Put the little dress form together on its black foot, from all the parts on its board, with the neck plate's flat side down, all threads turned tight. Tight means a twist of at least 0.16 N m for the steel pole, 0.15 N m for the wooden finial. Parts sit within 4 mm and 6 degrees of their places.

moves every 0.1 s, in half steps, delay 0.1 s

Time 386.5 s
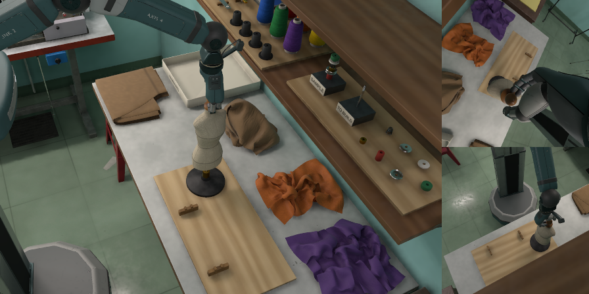C546 R505718512481580557524560424036t515521624i523573625m506573625e422625487

R510500508500382500500
R508500512500380500500
R507500514500380500500
R503500514500378500500
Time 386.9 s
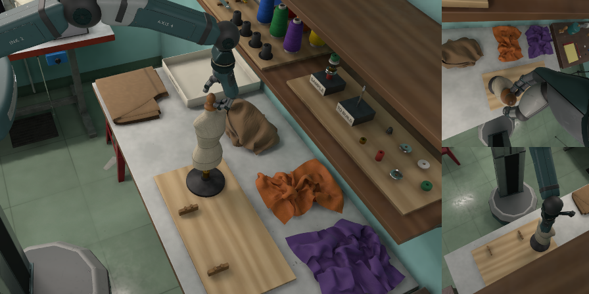C546 R505718512445580525573560467036t515521624i523573625m506573625e427634488

R501500514500378500500
R497500514500376500500
R494500512500376500500
R492500510500376500500
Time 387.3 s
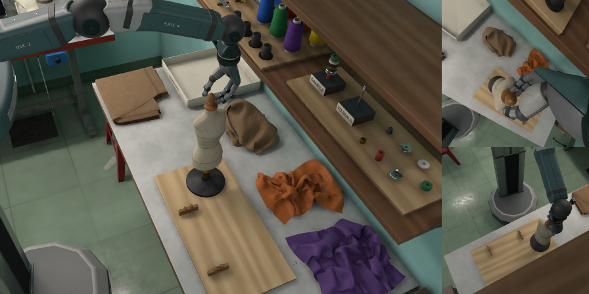C546 R505718513446580474572560535036t515521624i523573625m506573625e429643491

R490500508500376500500
R488500506500376500500
R486500505500378500500
R486498503500378500500
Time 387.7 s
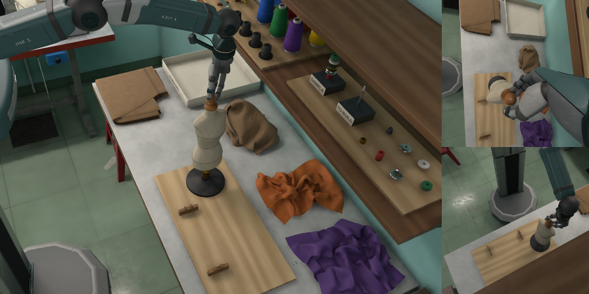C546 R505718514486580442519560578036t515521624i523573625m506573625e428641495

R486498499500380500500
R486500495500380500500
R488500492500382500500
R490498490500384500500
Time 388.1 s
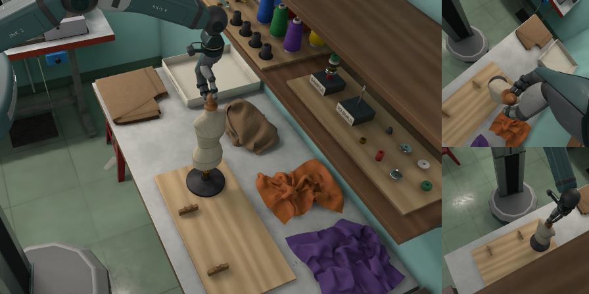C546 R504718514535580451454560565036t515521624i523573625m506573625e423631496

R494498490500386500500
R496500488500386500500
R498500488500394500500
R498500492500432500500
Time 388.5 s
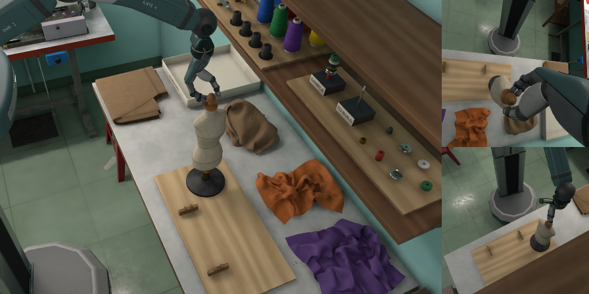C546 R503718513560580491421561512036t515521624i523573625m506573625e419622494

R500500496500472500500
hold
hold
hold
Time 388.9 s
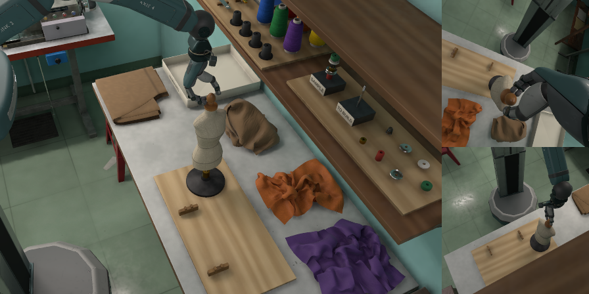C546 R503718513561579504421561495036t515521624i523573625m506573625e418620493

R500502500500502502500t500505500i500496500m500495500
hold
R502502500500500502500i500496500m500495500
Rt500504500i500496500m500495500
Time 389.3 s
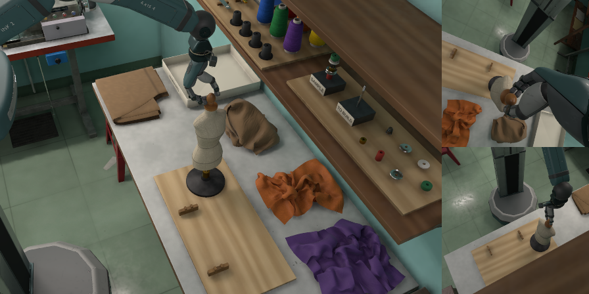C546 R503718513560580503420560496029t515525624i523569625m506569625e418621493

Ri500498500m500500501
Rt500503500i500501500m500501500
Ri500498500m500497499
Rt500507498i500495499m500493498
Rt501512496i499491498m500491497
R500500500500508500500t501513496
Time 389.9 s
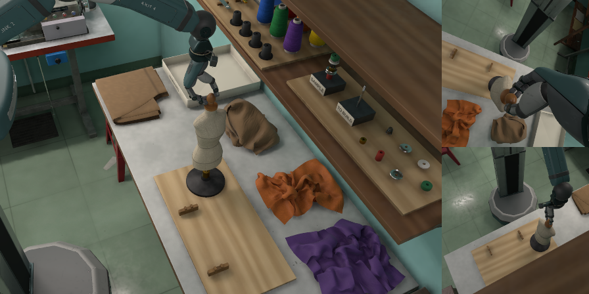C546 R503718513560580503420560495024t516528624i524568625m506567625e418621493

R500500504500544500500t501514496i499492498m499491497
R502500510500584500500
R504500512500608500500
R508500512500614500500
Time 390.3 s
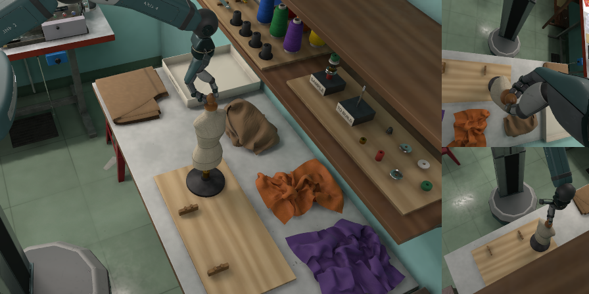C546 R503719513556580480424560526023t515529624i524567625m506566625e419623494

R510500510500616498500
R512500508500618498500
R512500504500620500500
R514500501500620500500
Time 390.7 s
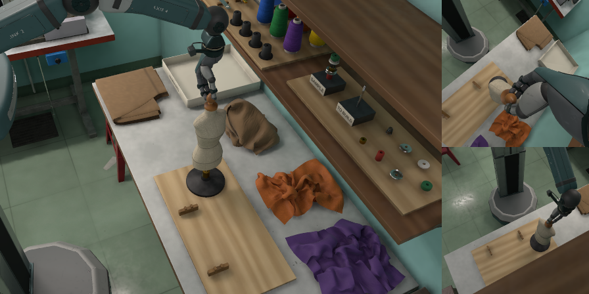C546 R504719514523580445468560573022t515529624i524567625m506565625e424632496

R514500497500622498500
R514500495500622498500
R512500492500624500500
R512500490500624500500
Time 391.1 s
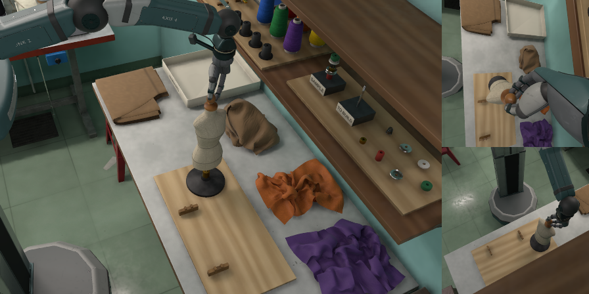C546 R505719514473580446535560572022t515528624i524567625m506565625e428642495

R510500488500624500500
R505500486500624500500
R501500486500624500500
R499500486500622500500
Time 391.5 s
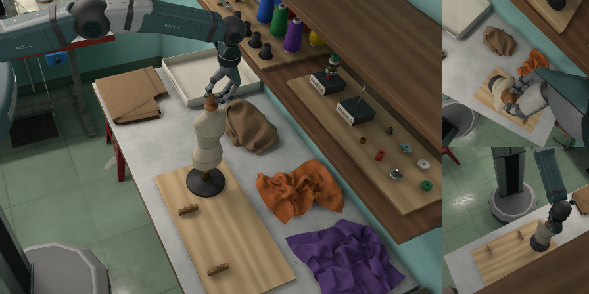C546 R505719513441579486577561519022t515528624i524567625m506565625e430645491

R497500486500622500500i499492498m501494498
R493500486500622500500
R492500488500620500500
R490500492500618500500
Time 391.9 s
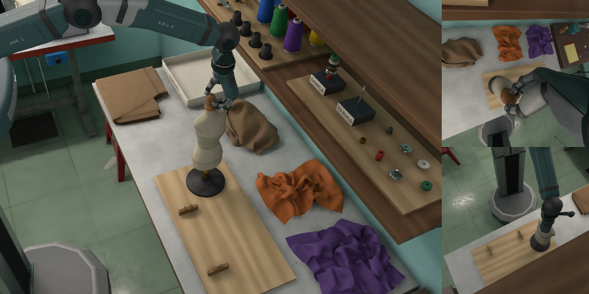C546 R505719512451580536564560453022t515528624i524566625m507565625e427635488

R490498494500616500500
R488498496500616500500
R488500498500614502500
R488500502500612502500
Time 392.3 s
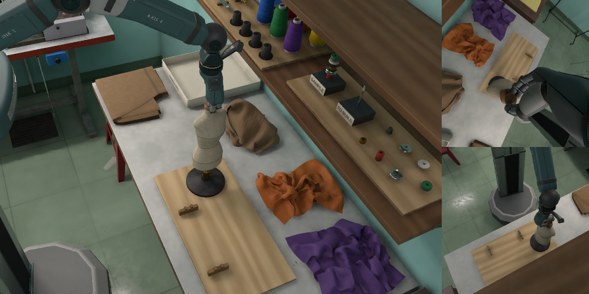C546 R504719512493580560509560421022t515528624i524566625m507565625e422625486

R488500504500612500500
R490500506500612500500
R492500508500610500500t503515496i498493498
R494500510500602502500
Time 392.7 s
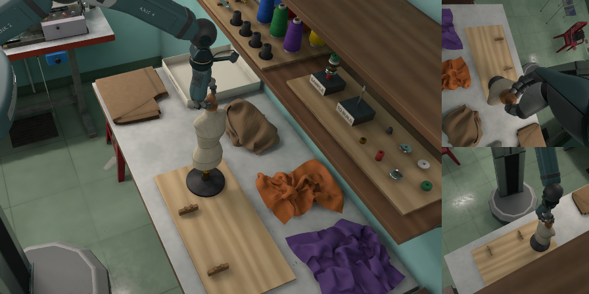C546 R504719512538580547450560438022t515528624i524566625m507565625e419620488

R496500506500566500500
R500500502500528500500
hold
hold
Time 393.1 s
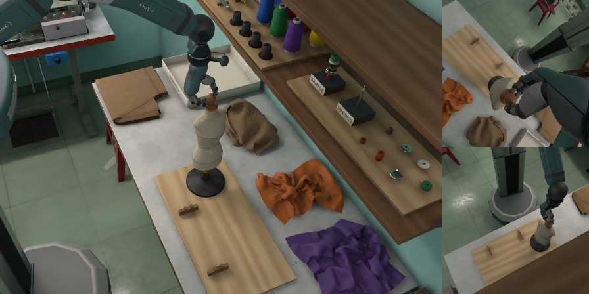C546 R503719512552580529429560462022t515528624i524566625m507565625e418619491

R502498500t502511497i499494498m500495498
R500498500t501504499i500498499m500498499
Rt500499500i500501500m500501500
R502498498500492500500t500497500i500503500m500503500
R504498496500456500500t500495500i500505500m500505500
R508500492500418500500
